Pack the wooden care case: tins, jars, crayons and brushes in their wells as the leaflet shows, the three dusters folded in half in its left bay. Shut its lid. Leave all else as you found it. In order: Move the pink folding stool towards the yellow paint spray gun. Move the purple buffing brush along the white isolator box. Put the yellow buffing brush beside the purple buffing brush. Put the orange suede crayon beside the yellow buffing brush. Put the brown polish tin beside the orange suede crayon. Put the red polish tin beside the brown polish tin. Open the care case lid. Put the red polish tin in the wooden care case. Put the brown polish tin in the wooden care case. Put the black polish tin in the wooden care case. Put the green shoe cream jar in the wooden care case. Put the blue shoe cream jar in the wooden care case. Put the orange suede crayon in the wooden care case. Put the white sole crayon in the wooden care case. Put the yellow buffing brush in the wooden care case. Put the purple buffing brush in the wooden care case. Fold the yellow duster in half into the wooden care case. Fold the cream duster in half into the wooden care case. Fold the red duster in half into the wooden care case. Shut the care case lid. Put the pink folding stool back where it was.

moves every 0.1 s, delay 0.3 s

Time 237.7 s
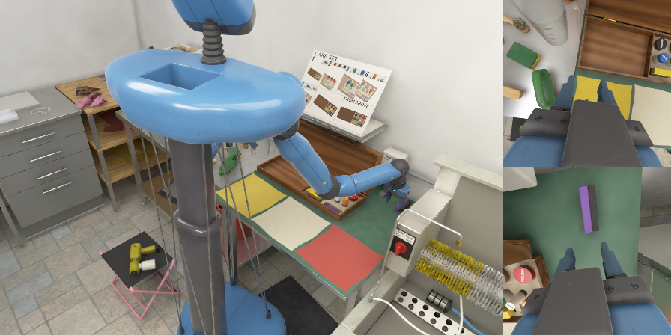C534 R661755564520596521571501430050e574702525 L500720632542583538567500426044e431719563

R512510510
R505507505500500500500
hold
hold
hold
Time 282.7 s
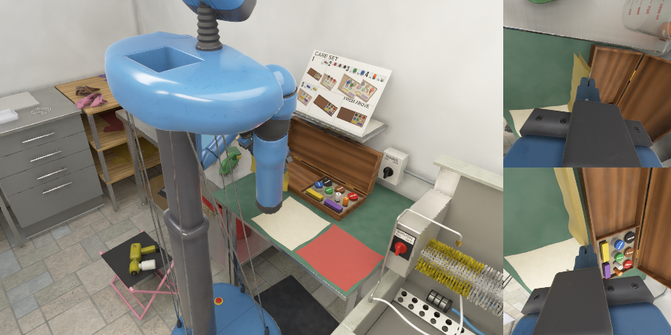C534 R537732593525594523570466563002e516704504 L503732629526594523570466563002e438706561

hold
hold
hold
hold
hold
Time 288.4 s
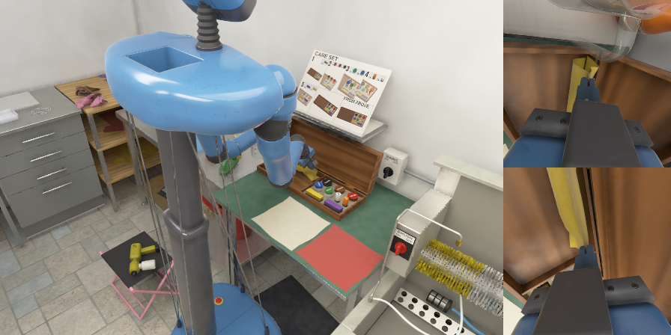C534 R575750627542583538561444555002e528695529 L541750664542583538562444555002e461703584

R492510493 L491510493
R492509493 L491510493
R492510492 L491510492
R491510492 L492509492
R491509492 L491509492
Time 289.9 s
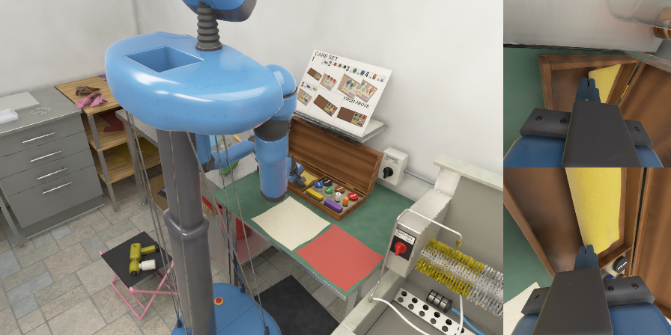C534 R561765615542583538561444555002e521701516 L527765651542583538562444555002e448706572

hold
hold
R501499501500500500512 L500498501500500499512
R501498501 L501498501
hold
L500499500
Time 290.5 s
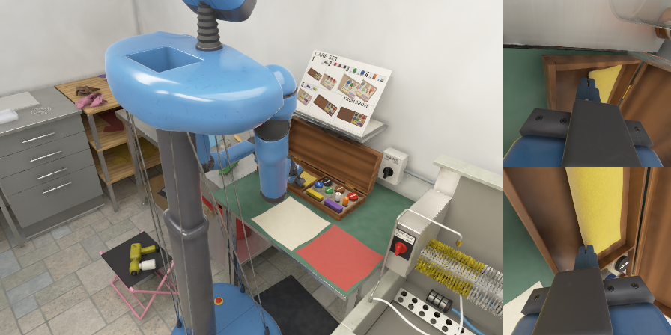C534 R560766614542583538561444555002e521701515 L527765651542583538562444555002e448706571

L500499500
R500499500
hold
hold
hold
R497495497 L496495497
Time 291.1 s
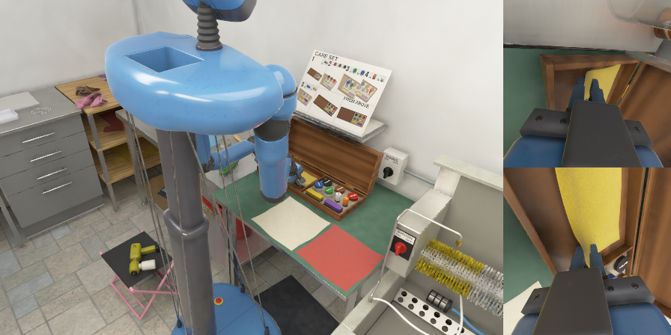C534 R561765614542583538561444555014e521701515 L527765651542582538561443555014e448706571

R493490493 L492489493500500501500
R489485490499500501500 L489485490499500502500
R487481489498500502500 L489481489498500502500
R489480491496500504500 L489481491496500504500
R492483493494500506500 L492482494495500506500
R494483495494500507500 L494483495494500507500
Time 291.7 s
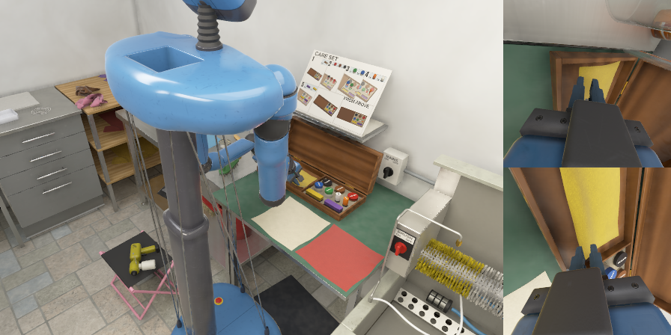C534 R556759611541584537562445556014e519703511 L523759647541584536562446556014e445706568

R495484495494500507500 L494484495494500507500
R495485495494500506500 L494485495494500506500
R494486495495500505500 L495486495495500506500
R495488496496500505500 L496489495496500505500
R496492497497500504500 L496492496497500503500
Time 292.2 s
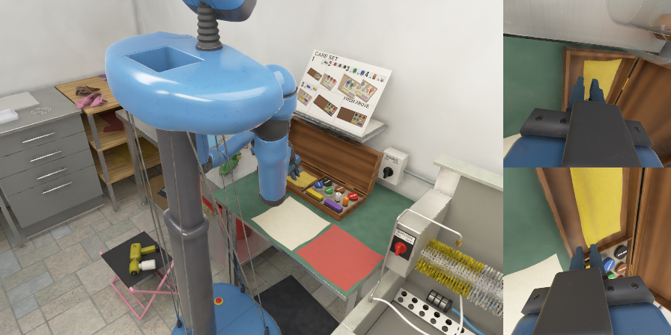C534 R553750607530591527568460561014e520702513 L519749644530591527568459561014e447706570

R498496498
L500498500
hold
hold
hold
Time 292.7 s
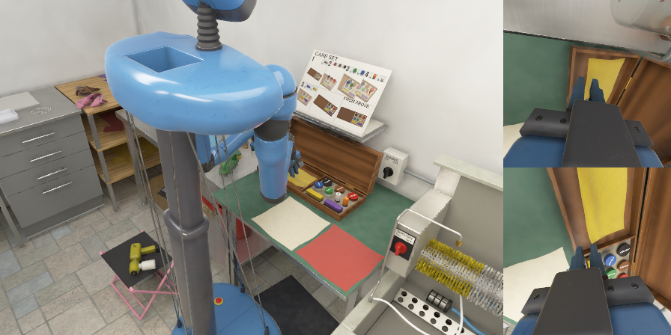C534 R551746606525594523570466563014e521701515 L518746642526594523570465563014e449706572

R501500489499500501536 L501500489499500501536
R501500477498500502500 L502501477498500502500
R502501466498500502500 L502501467498500503500
R502501459497500503500 L503501460497500504500
R503501456497500504500 L504500457497500504500
R503500457497500504500 L503501457497500503500
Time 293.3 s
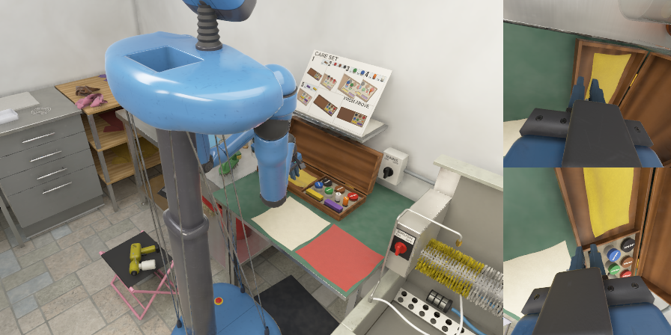C534 R552746599524595521570468564014e521703511 L518746636524595521570468563015e448706570

R502501458496500503500 L503501457496500503500
R502502458496500503500 L503502458496500504500
R503504458496501504500 L504505459496500504500
R504507458496501504500 L505507459496500504500
R505511458496500505500 L506510459495500505500
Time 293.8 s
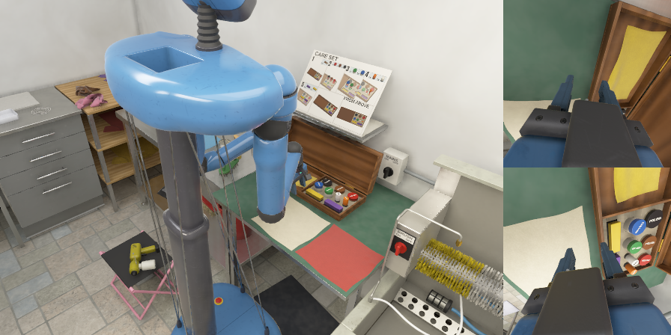C534 R553747573517597515572478565050e517706491 L521747610516597515572478565050e442706565

R505513459495500505500 L506513460495500505500
R505514460495500505500 L506515460495500505500
R506515460495500505500 L506515460495500505500
R506516461495500505500 L506515462495500505500
R505518463495500504500 L506517464495500504500
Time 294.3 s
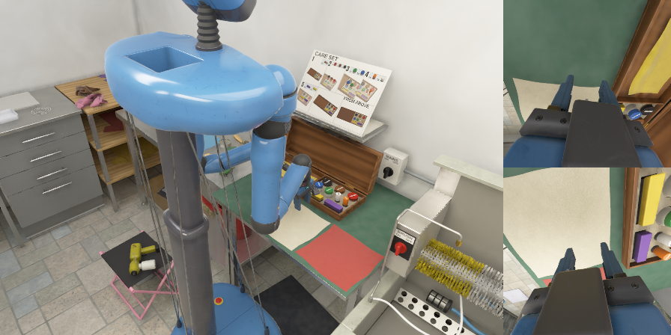C534 R556752552508599508574489566050e512706480 L523752590508599509574488567050e442706566

R504522470497500503500 L505521470496500503500
R504524479498500502500 L505524479497501502500
R503522487 L504523488
R502518494 L502518494
R501511498 L501510498
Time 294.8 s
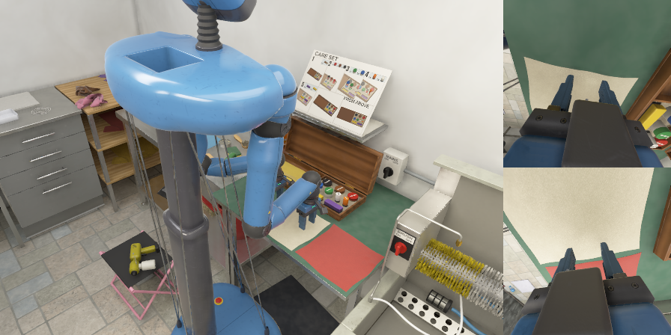C534 R559763533500600501574499567050e505705474 L527762571500600501574499567050e446706566

hold
hold
hold
hold
R500500500 L500501500
R500502500 L500502500
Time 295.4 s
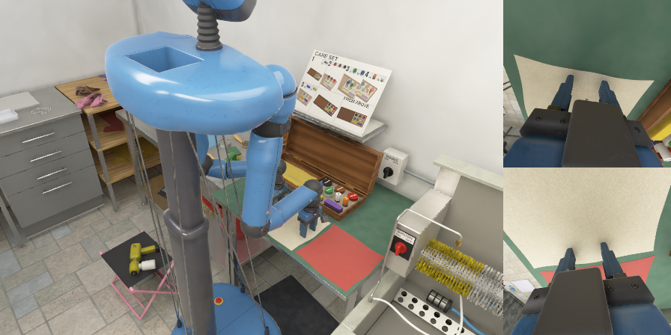C534 R560769531500600500574500567050e504705474 L528769569500600500575500567050e448706566

R500503500 L500502500
R500502500
R500502500 L500500500
L500501500
hold
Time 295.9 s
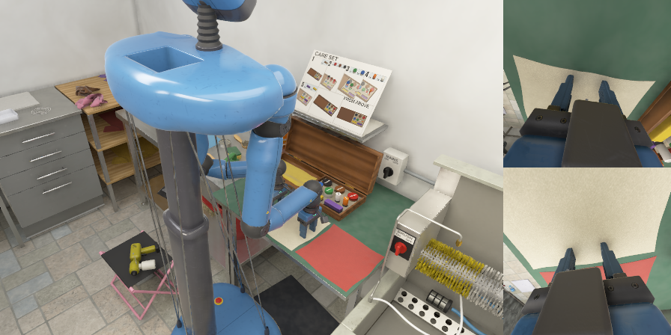C534 R560770531500600500574500567050e504705474 L528770569500600500575500567050e448706566

L500501500
R500503500 L500501500
L500502500
hold
hold
R500502500500500500490 L500502500500500500490
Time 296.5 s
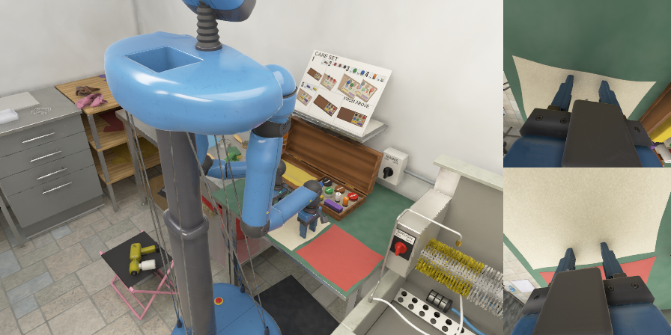C534 R560770531500600500574500567050e504705474 L528770569500600500575500567050e448706566

R500502500500500500490 L500501500500499500490
R500502500500500501490 L500501500500500500490
R500503500 L500501500500500500500
R500503500500500500500 L500502500500500500490
R500502499500500500490 L500502500500500500490
R500502499500500500490 L500501500500500500490
R500503500500500500490 L500501501500500500490
R500503500500500500490 L501502501500500500490
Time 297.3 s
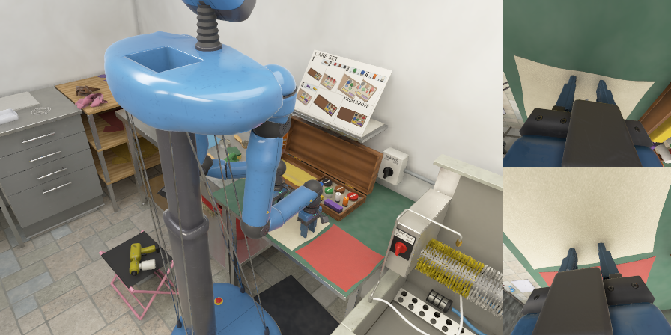C534 R560770531500600500574500567035e504705474 L527770569500600500575500567040e448706566

R501503500500500500490 L501502500500500500490
R501502500500500501490 L500501500500500500490
R501503500500500501493 L500501501500500500490
R500503500500500500493 L501502501500500500490
L500502500500500500494
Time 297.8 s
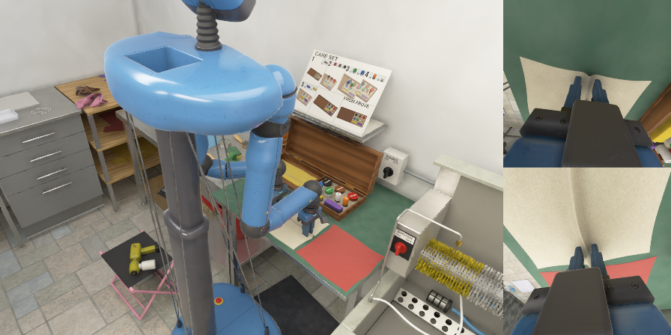C534 R560770531500600500574500567015e504705474 L527770568500600500574500567022e448706566

L500502500500500500494
R499502500500500500495
hold
R500503500
hold
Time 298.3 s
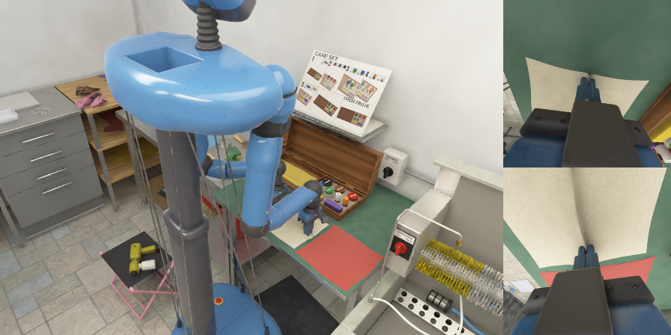C534 R560770531500600500574500567005e504705474 L528770569500600500574500567003e448706566

hold
R500502500
hold
hold
L500503500
hold
R500503500
L500502500
hold
R500502500
hold
L500503500
hold
L500502500
R500503500
hold
L500503500
R500502500
hold
L500502500
R500503500
hold
hold
R500502500 L500503500
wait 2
L500502500
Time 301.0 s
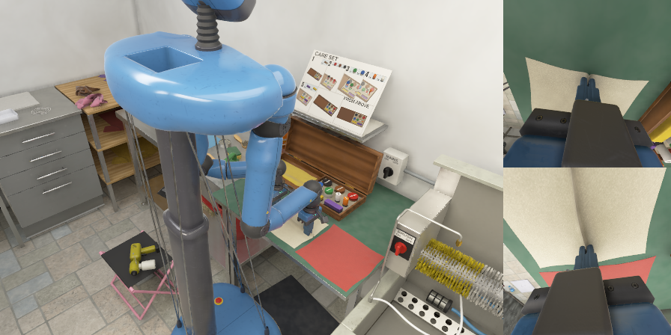C534 R560770531501600500574500567002e504705474 L528770569500600500574500567002e448706566

R500503500
hold
hold
R500502500 L500503500
hold
hold
R500503500 L500502500
hold
hold
R500502500
L500503500
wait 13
R500498500 L500498500
R500493500 L500493500
R500486500 L500486500500500500495
R499483499 L499483500
R499482500 L499482500
R500482500 L500482500
R501481500 L500482500
R501483500 L500482500
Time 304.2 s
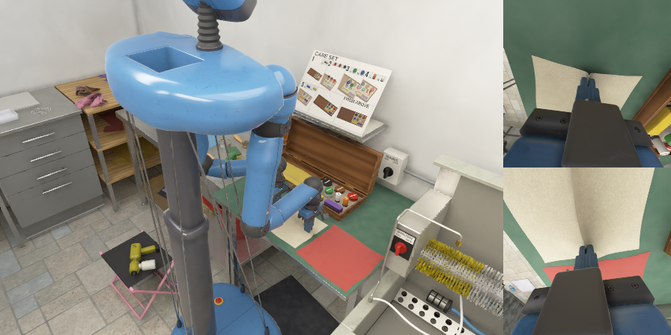C534 R560764531500600500574500567002e503705474 L528764569500600500575500567002e448706566

R500487500 L500486500
R500491500 L500491500
R500495500 L500495500
hold
hold
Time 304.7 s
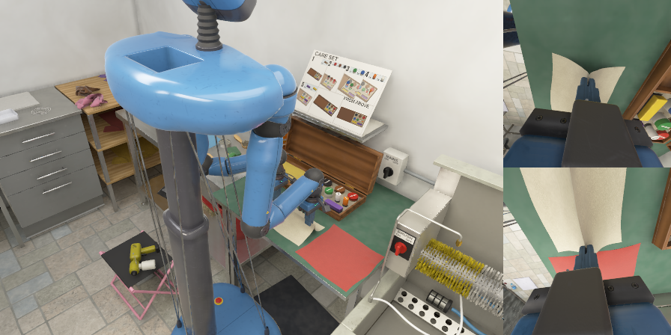C534 R560755531500600500574500567002e504705474 L528755569500600500574500567002e448706566

hold
R500492502501500499500 L500493502501500498500
R500484503503500497500 L500484503503500496500
R500477505504500495500 L500477505505500495500
R500473507505500494500 L499473507505500495500
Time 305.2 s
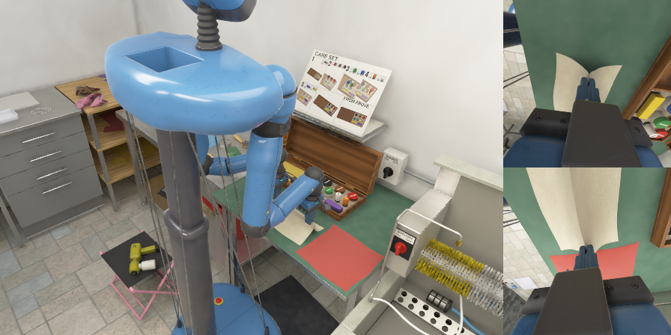C534 R560753531501600501574499567002e504705474 L528753569501600501574499567002e448706566

R498474513505500494500 L496475512505500495500
R495479519505500495500 L493479517505500495500
R492486523504500496500 L491485522504500496500
R489491526503500497500 L489491526503500497500
R487494527502500497500 L487495528503500497500
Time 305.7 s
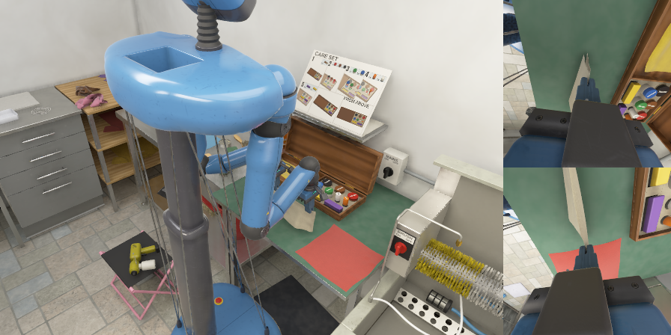C534 R559741536510599509574487566002e503705472 L527741573510599509574487566002e445706566

R487496527502500498500 L486496527503499498500
R487496527503500498500 L487496526502499498500
R487496527503500498500 L487496526502500498500
R487496527502500498500 L487495527503500498500
R488495527502500498500 L486496527503500498500
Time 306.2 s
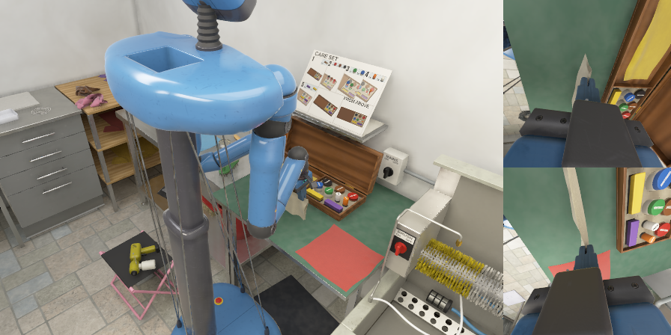C534 R553737550516598513573479565002e509705474 L520737587515598514573479566002e438706565

R488495527502500498500 L487496527502500497500
R487496527502500498500 L487496527502500498500
R488496527502500498500 L488495527503500498500
R491496528502500498500 L490496528503500498500
R494496529503500498500 L492497529502500498500
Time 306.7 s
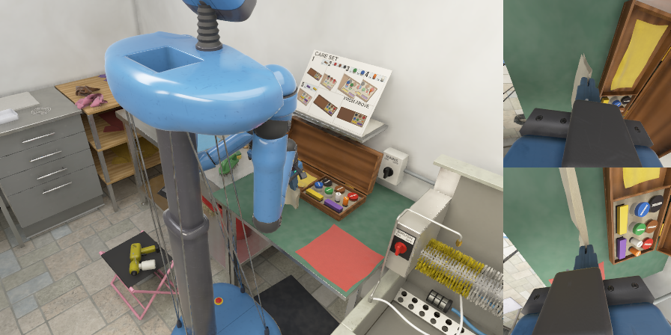C534 R545734567520596517572473564002e515706484 L512734604520596518572473564002e432706561

R495496530503499498500 L495497530502500498500
R497497530502499498500 L497497530503500498500
R499497530502500497500 L498497530503499498500
R501497530503500497500 L500497530503499497500
R504497530503500497500 L503497530503500497500
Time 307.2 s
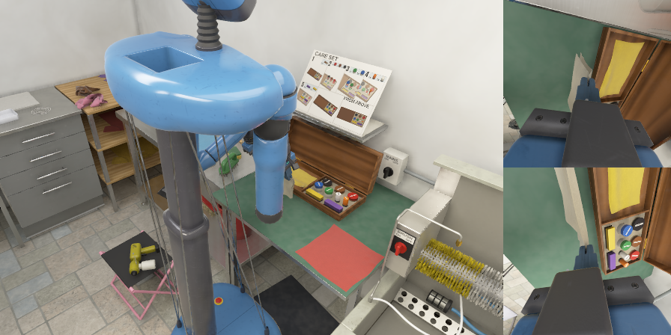C534 R541732581524595521570468564002e516706494 L508732618524595521571468563002e435706560

R509498528503500497500 L509498528503500497500
R514499526503500497500 L515499526503500497500
R520500523503500497500 L520500523503500497500
R523500521503500497500 L522500521504500496500
R524501520503500496500 L523500520504500496500
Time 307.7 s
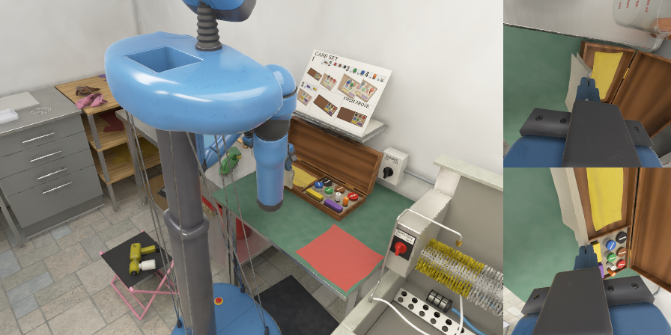C534 R543731598529592526569461562002e517704507 L510731634529592526568461562002e441706564

R523501520503500496500 L523500520503500496500
R523501520504500496500 L523501520503500497500
R523501520504500497500 L522502520503500497500
R523502520503500497500 L523502520503500496500
R523502520503500496500 L523502520503500496500
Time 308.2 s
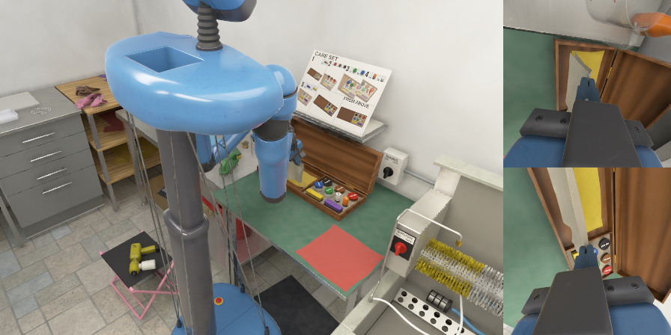C534 R556732610534589531566454559002e521701515 L522732646535589531566454559002e449706572

R523502519503500496500 L523502520503500497500
R523502519503500497500 L522502520503500497500
R522504520502500498500 L522503520503500497500
R521506519502500498500 L521505519502500498500
R519507517 L519507517501500499500
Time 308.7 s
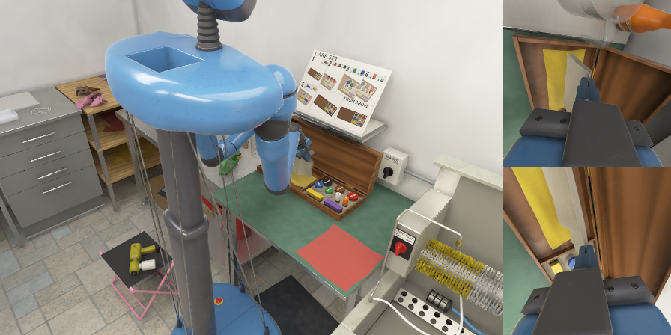C534 R569733621540585536563447556002e525698523 L535733658540585536563447557002e457704580

R517508514 L517508515
R514506511 L513507511
R510505508 L509505508
L504502504
R501500501
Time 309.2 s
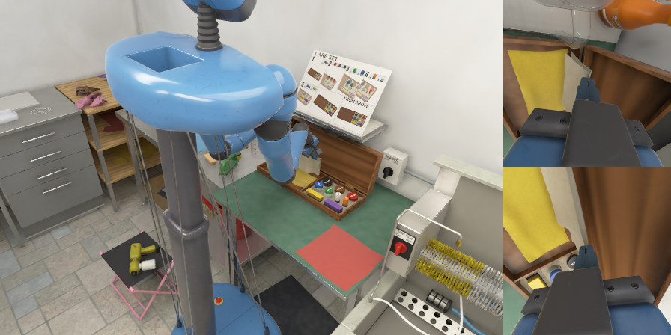C534 R580737631541583538562444555002e531691533 L546737668542583537562444555002e466700589

hold
R500499499500500499500
L500500500
hold
hold
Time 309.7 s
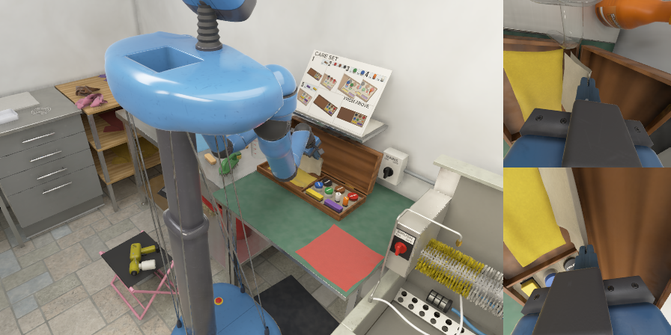C534 R581738632542583538562444555002e531690535 L547738669542583538562444555002e467700590

hold
hold
hold
hold
hold
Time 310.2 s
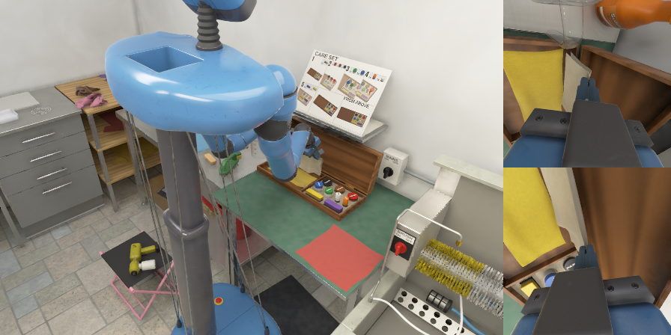C534 R581738632542583538561444555002e531691534 L548738669542583538562444555002e467700590

hold
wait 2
R499500499
R498502498 L497502498
R496505497 L495505496
R494508495 L494508495
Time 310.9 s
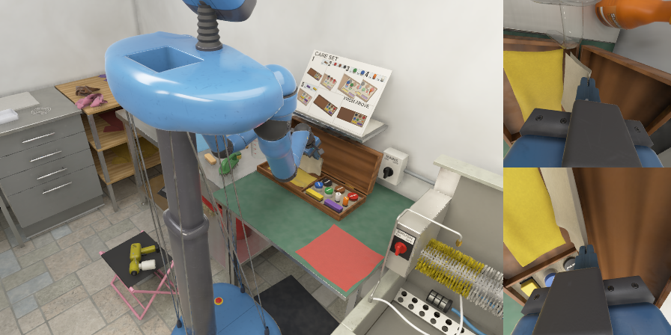C534 R581738632542583538561444555002e531691534 L548738669542583538562444555002e467700590

R492510493 L493509494
R491511492 L492510493
R492510493 L491511493
R492510493 L492510493
R492510492 L492510492
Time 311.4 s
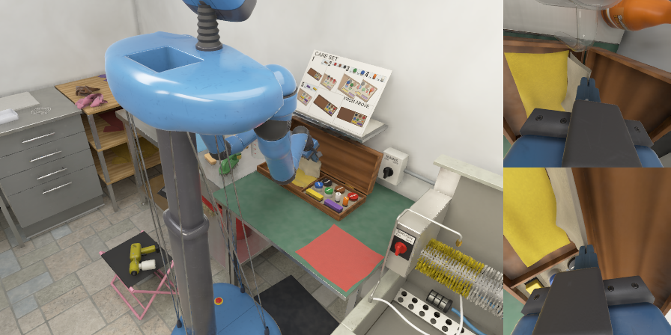C534 R579742630542583538561444555002e530692532 L545742667542583538562444555002e465701588

R492510492 L492510492
R492510492 L491511492
R492510493 L492510493
R492510493 L492510493
R491510492 L492509493
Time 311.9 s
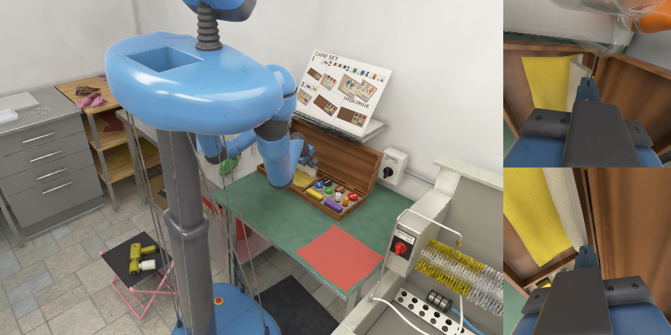C534 R574747626542583538561444555002e527695527 L541747663542583538562444555002e460703584

R491510493 L491510493
R492510493 L491510493
R492510492 L491510492
R492509492 L491510492
R491510492 L492509492
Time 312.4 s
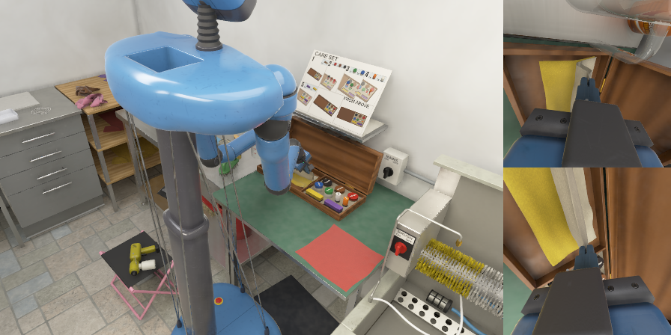C534 R570753622542583538561444555002e525698523 L536753659542583538562444555002e456704579

R491509492 L491509492
R491509491 L491508492
R491508491 L490508492
R491507492 L490508492
R491507492 L491507492
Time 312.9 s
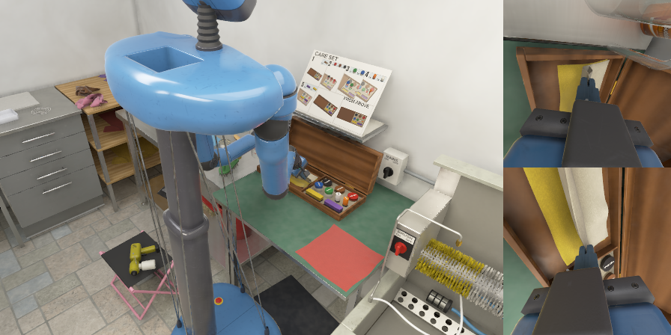C534 R565759618542583538561444555002e523700518 L531759654542583538562444555002e451706575

R492506493 L492505493
R494505494 L494505495
R495504496 L495504496
R497502498 L497502498
hold
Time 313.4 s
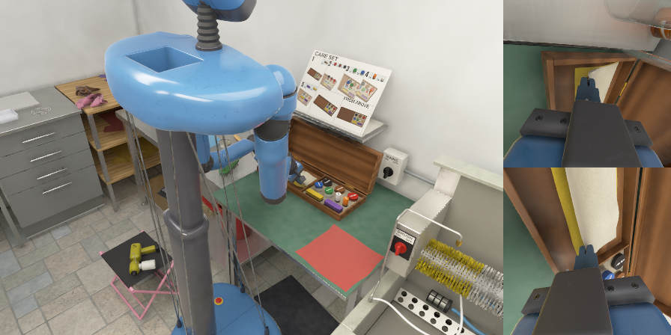C534 R560763613542583538561444555002e520702514 L527763650542583538562444555002e447706570

hold
hold
hold
R501498500500500500512 L501499500500500500512
R502498501 L501498501
L501498501
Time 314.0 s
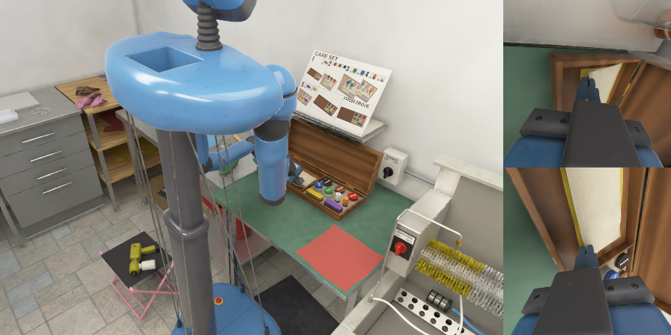C534 R559764612542583538561444555002e520702513 L525764649542583538562444555002e446706569

hold
R500499500
hold
hold
hold
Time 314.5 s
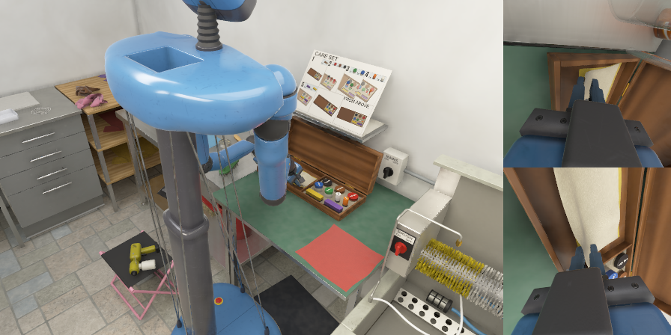C534 R559763613542583538561444555014e520702513 L526763649542583538562444555014e446706570

R496495497 L496495497
R492490493 L492490493
R489485490499500501500 L489485490499500501500
R488481489498500503500 L488481489498500502500
R490480491496500505500 L490480491496500504500
R492483493494500506500 L492482493495500506500
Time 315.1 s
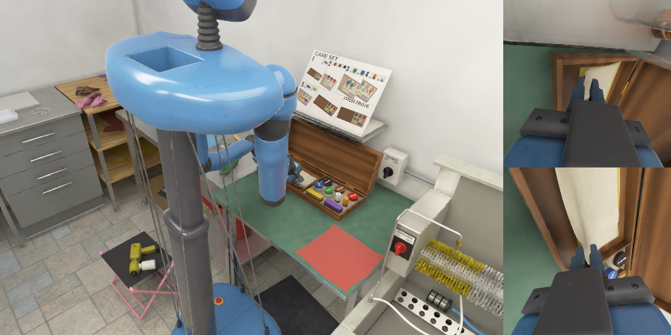C534 R558761611542583538561444555014e519703511 L524761648542583537562444555014e445706568

R494484495494500506500 L494483495494500507500
R494484495494500506500 L494484495494500507500
R494485495495501506500 L494485495494500506500
R494486495495500506500 L495486495495500506500
R495488495496500505500 L496488496496500505500
